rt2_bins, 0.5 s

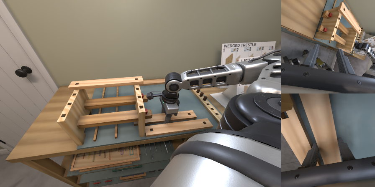R 269 -367 29, 0 0 -100, 83 -56 0, 46. L 437 162 326, 13 -68 -72, -33 -72 62, 44. Base. Camera 104 -56 460, 57 -51 -64, -66 -75 0

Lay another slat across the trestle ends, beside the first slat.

0 112 104 130 128 128 128 177 128 128 128 128 128 128 153 128 128 128
